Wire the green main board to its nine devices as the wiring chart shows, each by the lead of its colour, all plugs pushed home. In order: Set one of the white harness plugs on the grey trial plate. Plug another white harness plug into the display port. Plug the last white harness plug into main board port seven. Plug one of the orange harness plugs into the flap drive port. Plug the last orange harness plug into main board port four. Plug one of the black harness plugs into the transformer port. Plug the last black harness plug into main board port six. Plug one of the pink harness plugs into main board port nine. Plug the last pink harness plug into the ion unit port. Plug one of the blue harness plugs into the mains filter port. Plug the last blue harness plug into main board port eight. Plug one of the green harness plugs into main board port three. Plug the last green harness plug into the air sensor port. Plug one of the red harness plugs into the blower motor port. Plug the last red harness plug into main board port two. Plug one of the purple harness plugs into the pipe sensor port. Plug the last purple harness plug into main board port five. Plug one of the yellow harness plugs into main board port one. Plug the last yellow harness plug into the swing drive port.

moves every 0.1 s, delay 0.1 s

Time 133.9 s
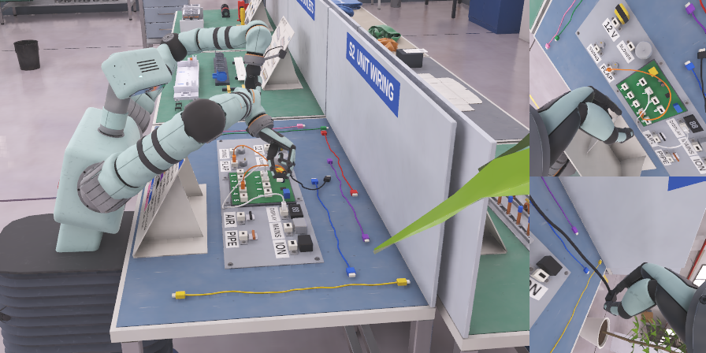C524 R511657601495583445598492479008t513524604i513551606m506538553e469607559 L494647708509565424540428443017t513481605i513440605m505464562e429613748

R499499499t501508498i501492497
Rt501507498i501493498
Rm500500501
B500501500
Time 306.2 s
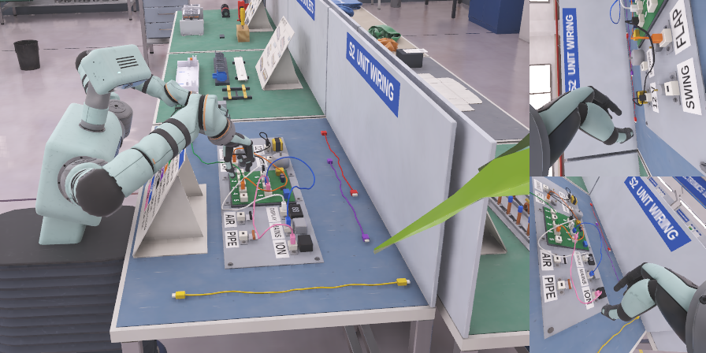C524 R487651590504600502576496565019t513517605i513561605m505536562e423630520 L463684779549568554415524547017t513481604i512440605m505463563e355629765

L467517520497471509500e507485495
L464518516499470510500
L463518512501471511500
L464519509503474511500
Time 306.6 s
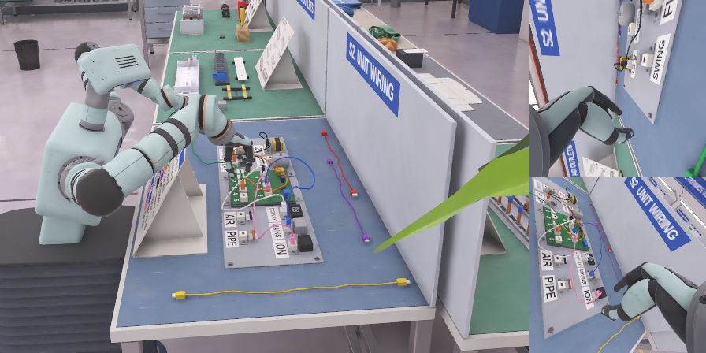C524 R487651590504600502576496565019t513517605i513561605m505536562e423629520 L448693789513576564401513504017t513481604i512440605m505463563e357622762

L472519506504481509500
L482517503503489507500
L490510501501495504500
L496503500501498502500
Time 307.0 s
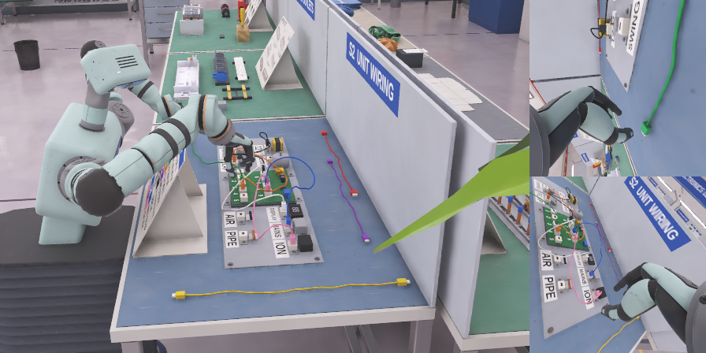C524 R487651590504600502576496565019t513517605i513561605m505536562e423629520 L434701792484573567403501475017t513481604i512440605m505463563e361622764

hold
L499499499500500500500
L499499500
hold
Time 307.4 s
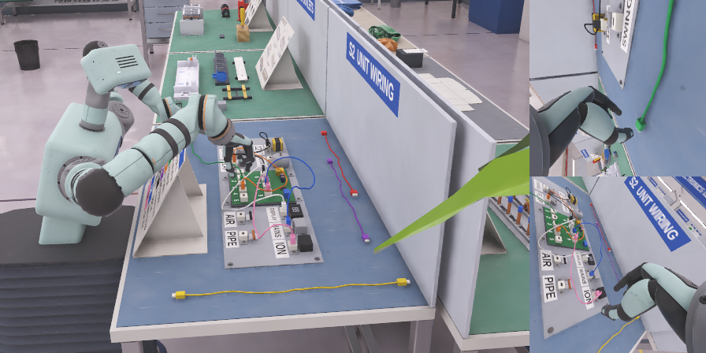C524 R487651590504600502576496565019t513517605i513561605m505536562e423629520 L433702792481572567404500473017t513481604i512440605m505463563e362622765

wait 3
L499498499
L500498498
hold
hold
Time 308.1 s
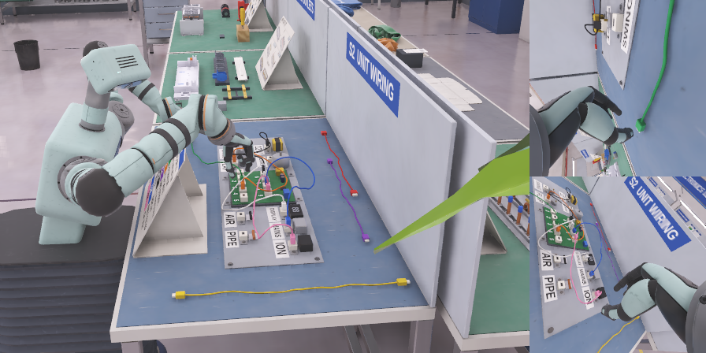C524 R487651590504600502576496565019t513517605i513561605m505536562e423629520 L434702792481572567404500473017t513481604i512440605m505463563e362622765

hold
L497506504501503499500
L495514509501506499500
L495516510
L496515510
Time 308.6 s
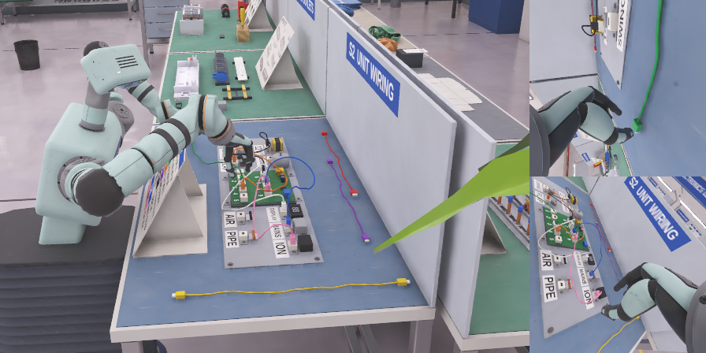C524 R487651590504600502576496565019t513517605i513561605m505536562e423629520 L433706794485571568402501478017t513481604i512440605m505463563e363622765

L497512508
L498509506
L498504503
hold
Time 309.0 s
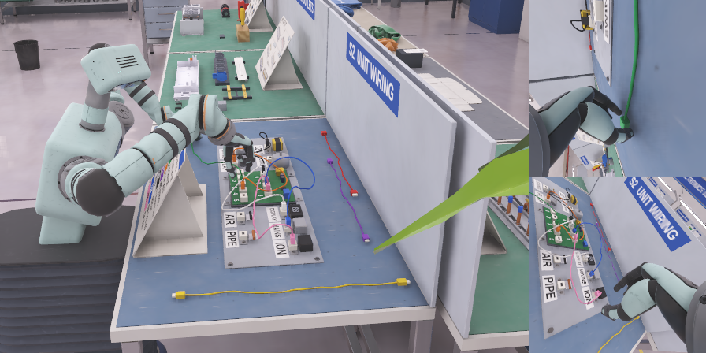C524 R487651590504600502576496565019t513517605i513561605m505536562e423629520 L432712798486572568402501479017t512481604i512440605m505463563e366624767

hold
hold
Lt501496500i500505500
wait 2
Lt501496500i501506500
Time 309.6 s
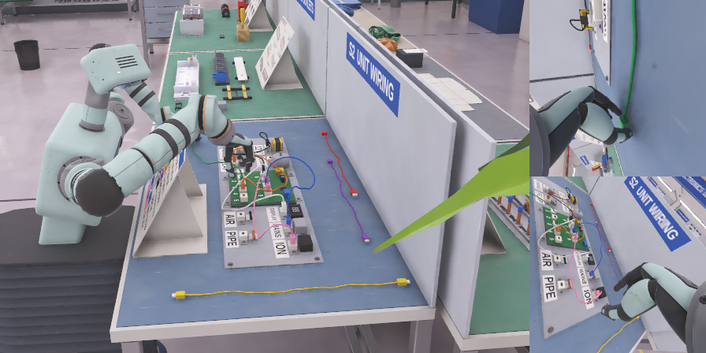C524 R487651590504600502576496565019t513517605i513561605m505536562e423629520 L432712798486571568402501479016t511480604i512441605m505463563e366624768

Lt501496500i501506500
Lt501496500i501507500
Lt501496500i501508499
Lt501496500i501509499
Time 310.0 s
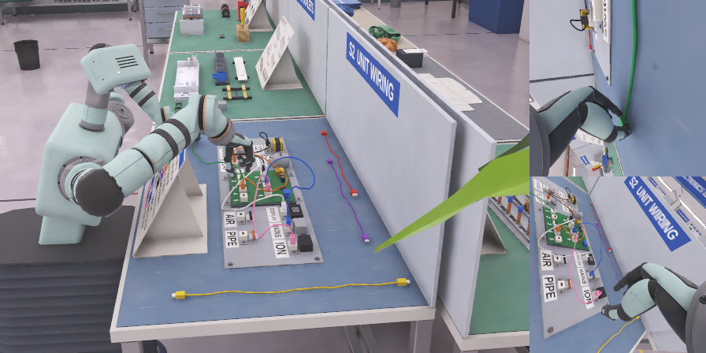C524 R487651590504600502576496565019t513517605i513561605m505536562e423629520 L432712798486571569402501479010t512476604i512443606m505463563e366624768

L498500500500500501500t501496500i502510499
Lt500495500i501509499
Lt501500500i501507499
Lt501496499i502510497m500500499
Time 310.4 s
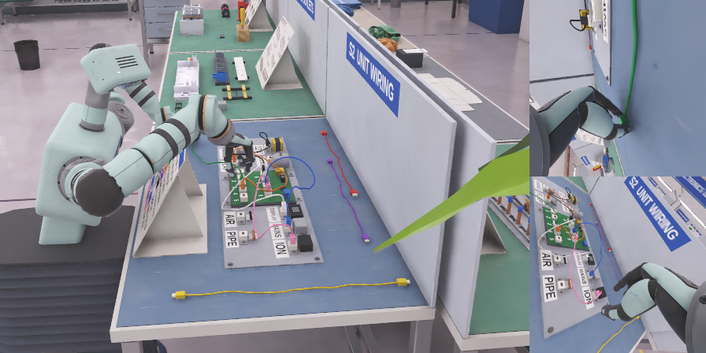C524 R487651590504600502576496565019t513517605i513561605m505536562e423629520 L432712798486571569402501479006t512473605i513447607m505463563e366624768

Lt501491497i502514495m500500497
Lt501488496i503516494
Lm500500497
Lt501488496i503515495m500500497
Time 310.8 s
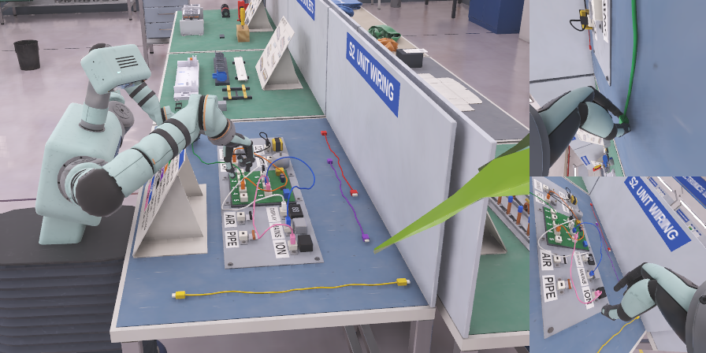C524 R487651590504600502576496565019t513517605i513561605m505536562e423629520 L432712798486571569402501479004t512473605i513449606m505463561e366624768

hold
Lm500500497
hold
L502494498498500500500
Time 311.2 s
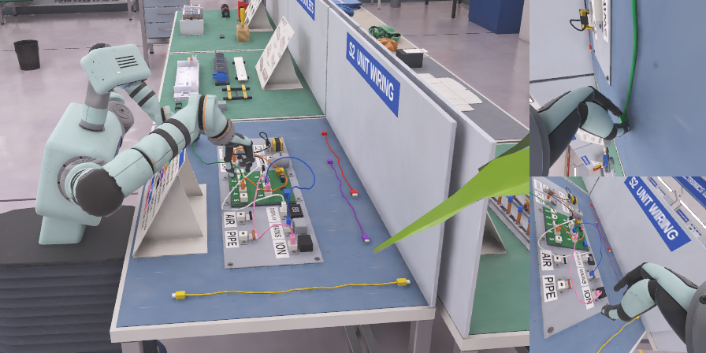C524 R487651590504600502576496565019t513517605i513561605m505536562e423629520 L432711798486571569402501479004t513472604i513448606m505463558e366624767

L508481496496501499500t501489497m500500498
L519469490494502496500t501491497i501513495m500500498
L532463482490503494500t501494498i500510497m500500498e494496496
L541463475486505493500t501494499i500508498
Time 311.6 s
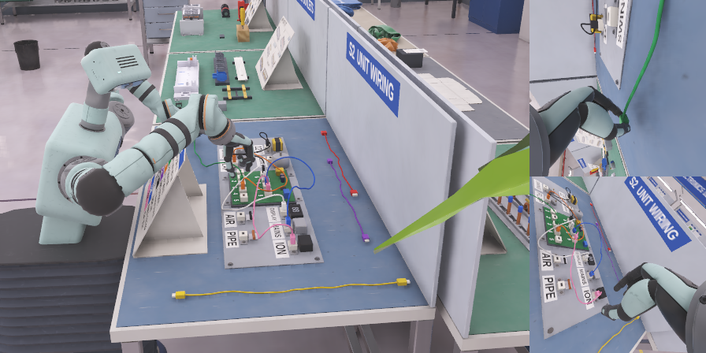C524 R487651590504600502576496565019t513517605i513561605m505536562e423629520 L437705796488575565402502480004t512473604i514449606m505463555e363622765

L545466470485507492500t502491498i501508498
L545470466485508491500t502489497i502510497
L543472464484509491500t502488496i502511496m500499499
L540473461484511492500t501487496i502513496
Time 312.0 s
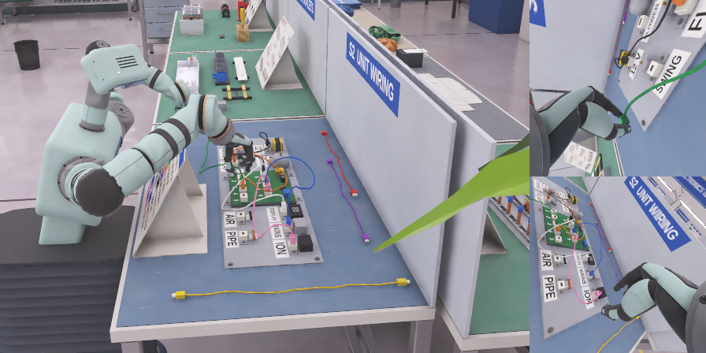C524 R487651590504600502576496565019t513517605i513561605m505536562e423629520 L456691783503588548401510488005t513474605i513450606m505463554e365622766

L537474458485512492500t501487496i502514495
L535475456485513492500m500500499
L533476453484514492500
L531477452484515493500
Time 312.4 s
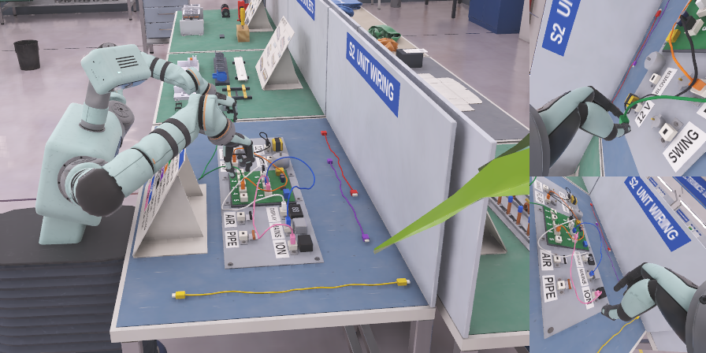C524 R487651590504600502576496565019t513517605i513561605m505536562e423629520 L474680764519595525402519502005t512473604i513450606m505462553e372625769

L528477450485517494500
L525477448485518494500
L521478446486519494500
L518480444487520495500
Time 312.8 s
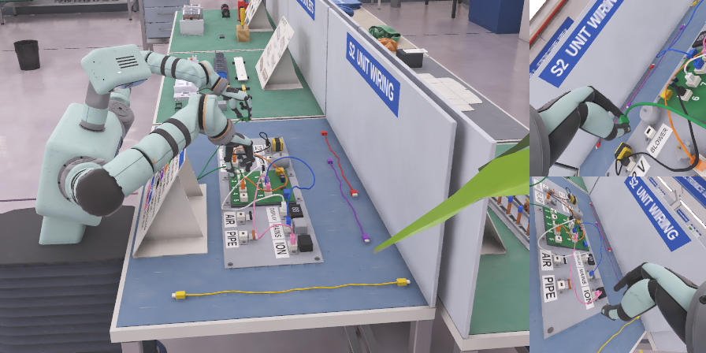C524 R487651590504600502576496565019t513517605i513561605m505536562e423629520 L487670741530595496407530519005t512473604i513450606m505462553e383631773

L514482442487521495500
L511483441488523496500e539516500
L507485439490524497500e544516496
L503488438491525497500e545517493
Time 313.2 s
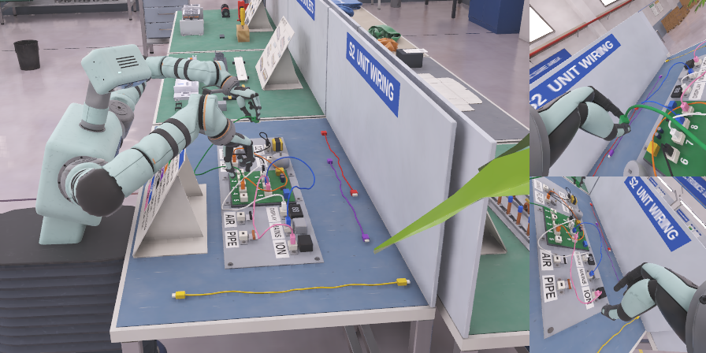C524 R487651590504600502576496565019t513517605i513561605m505536562e423629520 L494662715531590469419542541005t512473604i513450606m505462553e398637774

L499491437493527498500
L494495437496527498500
L488500437499528498500
L484506439503528499500
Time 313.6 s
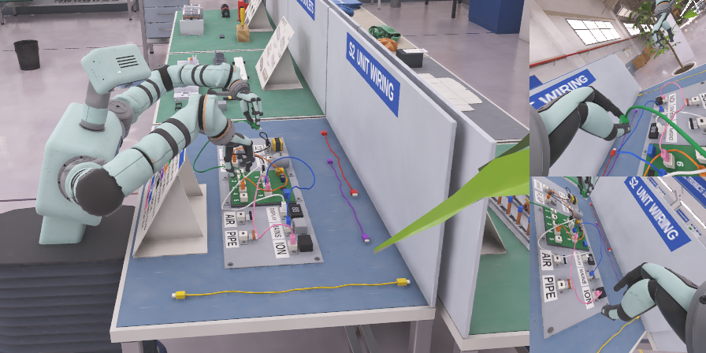C524 R487651590504600502576496565019t513517605i513561605m505536562e423629520 L494658688518586451441549564005t512473604i513450606m505462553e418645770

L480513441506526499500e546511469
L476521445511524498500t503487496i502513495
L474530451515521498500
L475539458518516498500
